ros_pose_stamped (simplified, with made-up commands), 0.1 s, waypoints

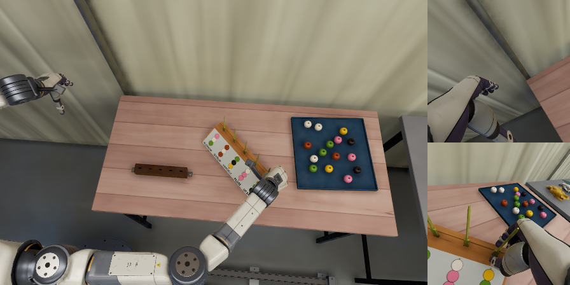R 392 -836 80, 25 17 -95, 52 -85 -2, 10, tips 15 30 124, 15 66 125, 6 44 73, -10 42 63, -22 40 57. L 616 -108 306, 0 0 -100, -100 0 0, 96, tips 15 12 123, 21 -106 124, 4 -106 125, -13 -107 122, -28 -104 102. Base. Camera 56 -646 1151, 41 2 -91, 0 -100 -2
right_pose: {position: {x: 0.3924, y: -0.8356, z: 0.0804}, orientation: {x: -0.952, y: -0.267, z: -0.144, w: 0.050}}
right_gripper: {position: 0.0096}
right_thumb: {thumb_x: 0.0154, thumb_y: 0.0300, thumb_z: 0.1245}
right_index: {index_x: 0.0150, index_y: 0.0656, index_z: 0.1254}
right_middle: {middle_x: 0.0064, middle_y: 0.0437, middle_z: 0.0727}
right_ring: {ring_x: -0.0098, ring_y: 0.0415, ring_z: 0.0630}
right_little: {little_x: -0.0216, little_y: 0.0403, little_z: 0.0569}
left_pose: {position: {x: 0.6155, y: -0.1083, z: 0.3059}, orientation: {x: 0.707, y: -0.707, z: 0.000, w: 0.000}}
left_gripper: {position: 0.0960}
left_thumb: {thumb_x: 0.0150, thumb_y: 0.0120, thumb_z: 0.1231}
left_index: {index_x: 0.0211, index_y: -0.1056, index_z: 0.1242}
left_middle: {middle_x: 0.0040, middle_y: -0.1062, middle_z: 0.1253}
left_ring: {ring_x: -0.0126, ring_y: -0.1069, ring_z: 0.1215}
left_little: {little_x: -0.0282, little_y: -0.1044, little_z: 0.1022}
base: {forward: 0.0000, left: 0.0000, turn_left: 0.000}

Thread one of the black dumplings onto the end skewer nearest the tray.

right_pose: {position: {x: 0.3923, y: -0.8359, z: 0.0815}, orientation: {x: -0.951, y: -0.267, z: -0.146, w: 0.047}}
right_gripper: {position: 0.0078}
right_thumb: {thumb_x: 0.0154, thumb_y: 0.0306, thumb_z: 0.1244}
right_index: {index_x: 0.0154, index_y: 0.0630, index_z: 0.1256}
right_middle: {middle_x: 0.0064, middle_y: 0.0438, middle_z: 0.0739}
right_ring: {ring_x: -0.0098, ring_y: 0.0415, ring_z: 0.0637}
right_little: {little_x: -0.0214, little_y: 0.0404, little_z: 0.0577}
left_pose: {position: {x: 0.6155, y: -0.1084, z: 0.3058}, orientation: {x: 0.707, y: -0.707, z: 0.000, w: 0.000}}
base: {forward: -0.0002, left: 0.0002, turn_left: 0.000}
